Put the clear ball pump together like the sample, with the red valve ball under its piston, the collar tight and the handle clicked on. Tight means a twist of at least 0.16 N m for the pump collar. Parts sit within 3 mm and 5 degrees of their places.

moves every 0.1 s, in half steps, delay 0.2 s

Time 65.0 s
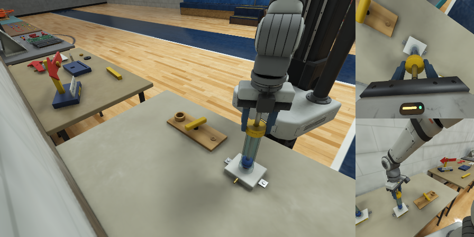C537 R544584344501600500597499477047e578476415

R502500501499506502515
hold
hold
hold
hold
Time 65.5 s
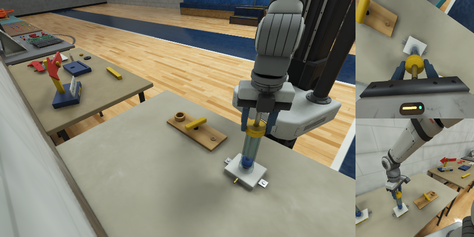C537 R544584344500600500597500475053e578476415

hold
hold
hold
R500486500
R500466500
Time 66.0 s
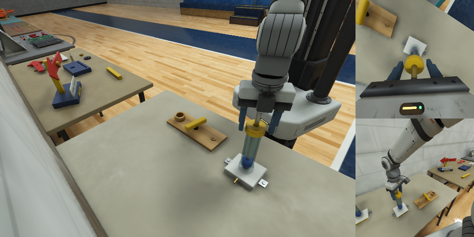C537 R544584344500600500596500474062e578476415

R500438500
R499418502
R497412503501492498500
R492420510502482501483
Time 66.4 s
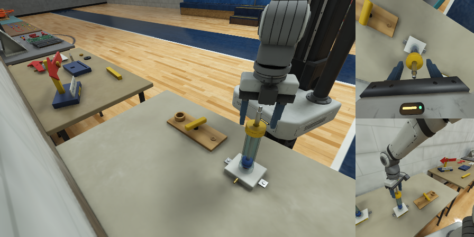C537 R544577344500600500596500474062e580475418

R479450533502464501500
R462480557500446500500
R454502571500436500500
R451512572502432501500
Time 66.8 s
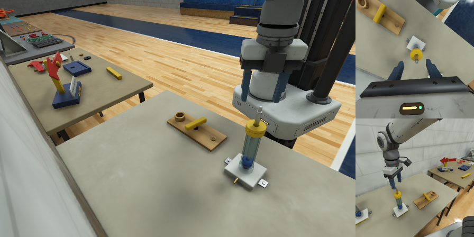C537 R542561347500600500599500488055e583473425

R452518571502430501500
R451522572502430501500
R453528573502430501500
R454530569502430501500
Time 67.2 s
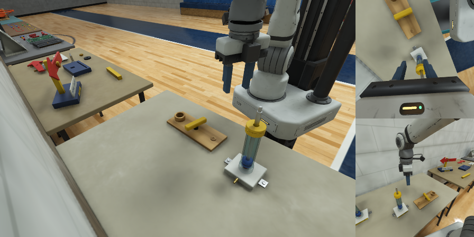C537 R531563362500600500593500537045e585472432

R455534567502430501500
R457538568502430501500
R458546564502430501500
R460554558501430503500
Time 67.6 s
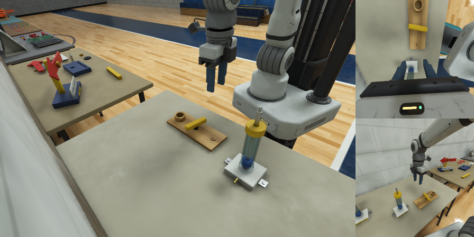C537 R521569377501600500562500579045e584472433

R466562552502430501500
R473568546502430501500
R476576534500430500500
R484580524500434500500
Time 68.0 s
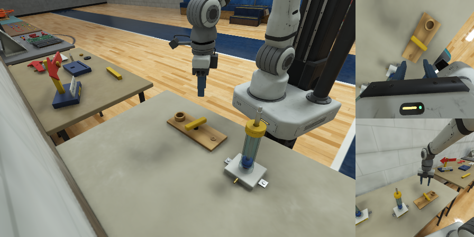C537 R512581390500600500514500599045e579473432

R491572514501442503500
R496558507501452503500
R499542504500464500500
R497528501500476500500
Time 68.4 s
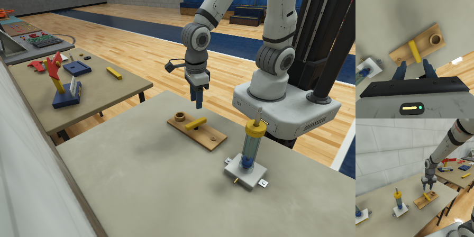C537 R508597396500600500466500594045e569475427

R500518500500486500500
R502510501500492500500
hold
R500502500500498500500
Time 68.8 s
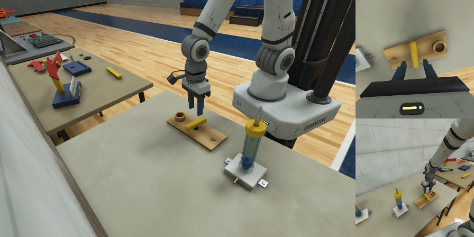C537 R508604396500600500448500585045e563477425

hold
hold
hold
R501510498
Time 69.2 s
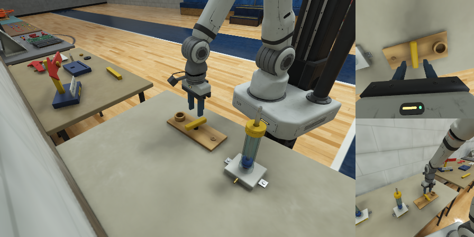C537 R508605396500600500446500584045e563477425

R499524497
R499544497
R501560498
R501560498
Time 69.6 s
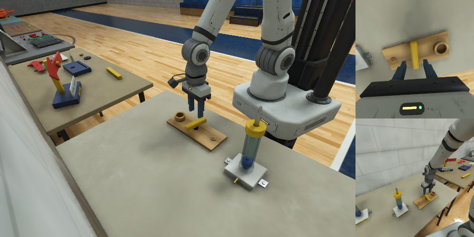C537 R508608396500600500446500584045e561478424

R500548500500500500494
R500534500
R500522500
hold
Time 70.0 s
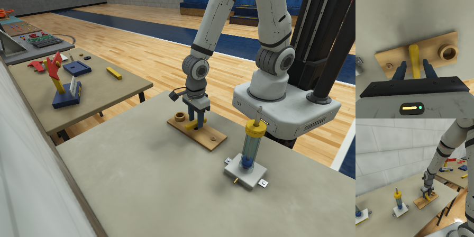C537 R508620396501600500446500584045e551482419

hold
R500498500499500502461
R500500500
hold
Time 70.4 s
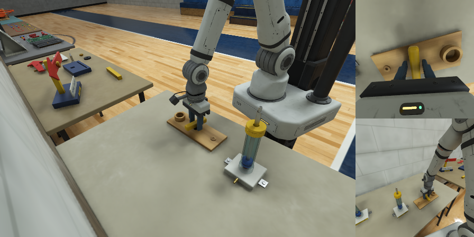C537 R508623396500600500446500584039e549483417

hold
hold
hold
R500486500
R501470498500502500500
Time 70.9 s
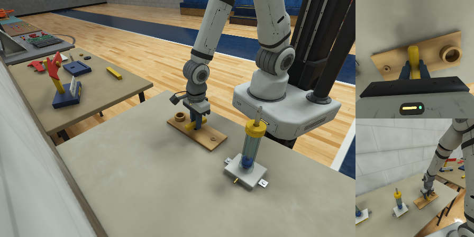C537 R508623396500600500446500584023e549483417

R509444490500514500500
R519424481500528500500
R534412467500538500500
R544412455501544498500
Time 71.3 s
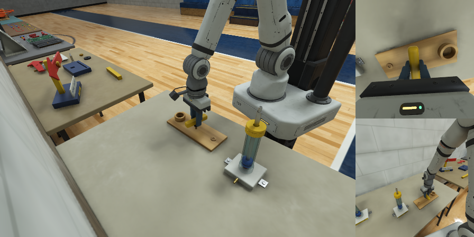C537 R509616395500600500450500587023e555480420

R549414447501546498500
R550416445498548499500
R550418445498548499500
R552418443499548497500
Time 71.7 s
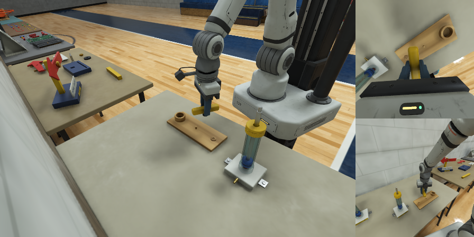C537 R517597386500600501479499598023e572474426

R553420441499548497500
R553420441498548499500
R553420441498546499500
R553422441499546497500
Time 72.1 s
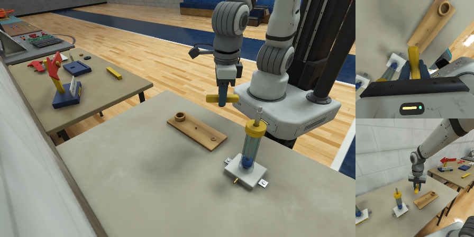C537 R529579374500600500515500599023e584473432

R553424440499546497500
R553428441500546500500
R546440448500540500500
R539456458498532499500
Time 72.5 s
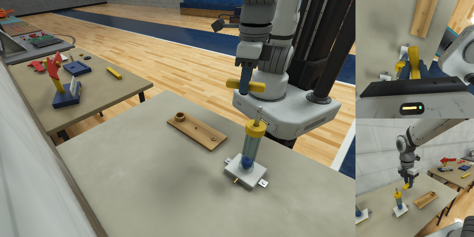C537 R540562362500600500548500588023e588472435

R528474467499522497500
R520488477499514497500
R511500487500508500500
R506506496500506500500
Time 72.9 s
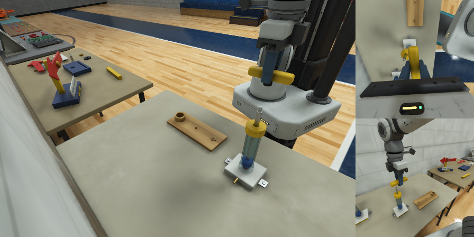C537 R549552352500600500568500573023e588472434

R503506499
R501504498
R500502500
hold
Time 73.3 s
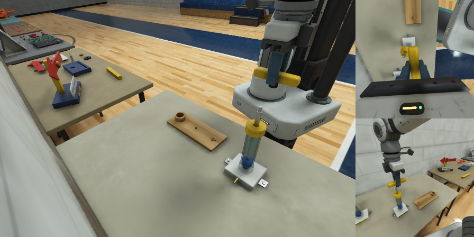C537 R551553351500600500572500570023e588472433

hold
R492500493500502500500
R482504484
R471512472
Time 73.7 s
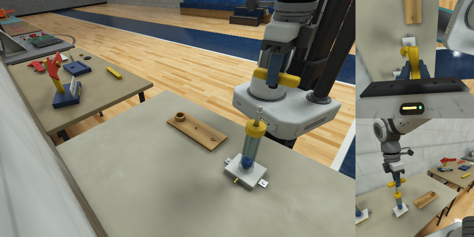C537 R551553351500600500572500570023e588472433

R466520468
R474528477
R487534489
R495528496
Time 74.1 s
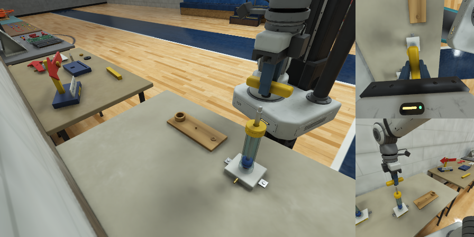C537 R545556345501600500572499569023e584473426

R499522497
R500520500
R502520501
R500524500
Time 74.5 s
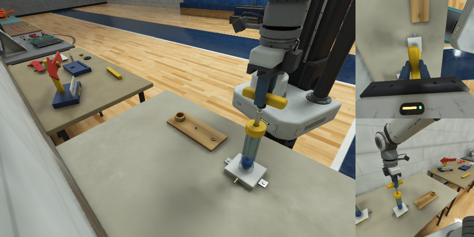C537 R544562344500600500572500569023e582474423

R500526500
R500526500
R502532501
R503532499
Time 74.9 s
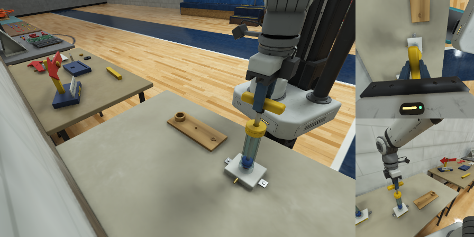C537 R544565344500600500572500569023e582474422

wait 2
R502526501
R502518501
R501504498
R501492498
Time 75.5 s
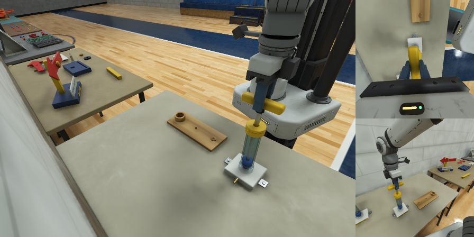C537 R544565344499600500572501569023e582474422

R503486499
R502482501
hold
hold
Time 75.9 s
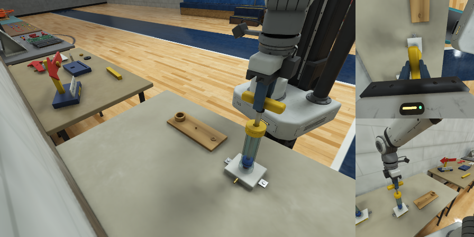C537 R544564344500600501572500569023e582474422

hold
R500506500
R500514500
R500518500
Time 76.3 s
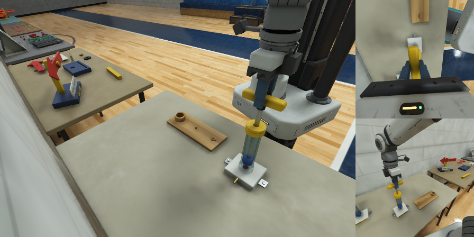C537 R544563344500600501572500569023e582474422

R502516501498500499513
hold
R501510498
hold
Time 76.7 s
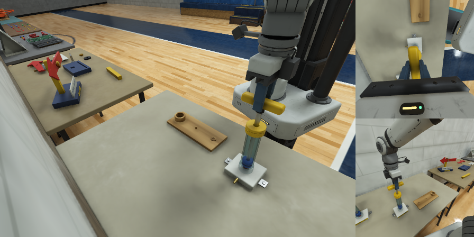C537 R544565344500600500572500569023e582474422

hold
R501498503500500500500
hold
hold
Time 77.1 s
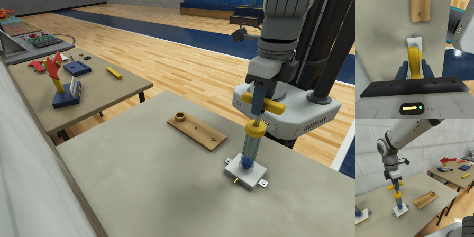C537 R544567344500600500572500569036e582474422

hold
R500488500500500500540
R500474500500500500540
R501452503500500500540
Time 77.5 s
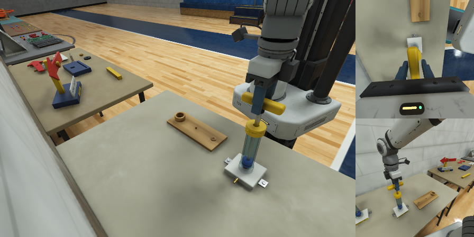C537 R544566344500600500572500569036e582474422

R503432505500500500540
R510420520500500500540
R521420540500500500540
R530432558500500500535
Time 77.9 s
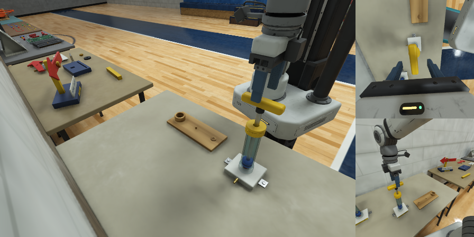C537 R544555345500600500572500569071e583473425

R533450566
R531468560
R524480550
R517488533
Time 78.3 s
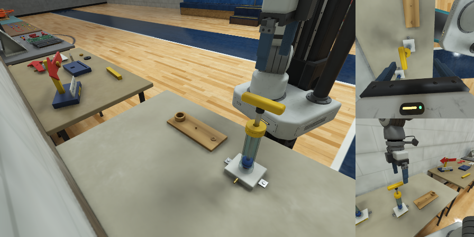C537 R550541357500600499572500569107e590472439

R510494520
R505498510
hold
hold
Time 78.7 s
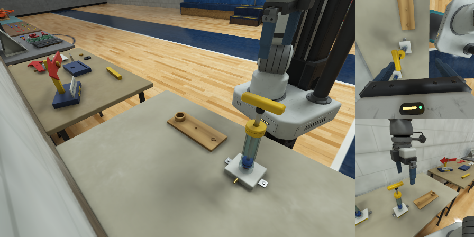C537 R554539364500600500572500569110e594473447

hold
hold
hold
hold
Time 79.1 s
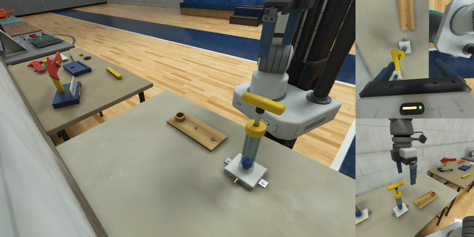C537 R554539364500600500572500569110e594473447

hold
hold
hold
hold
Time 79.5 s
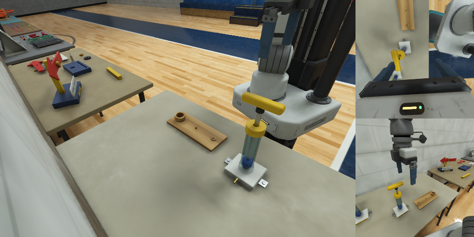C537 R554539364500600500572500569110e594473447

done
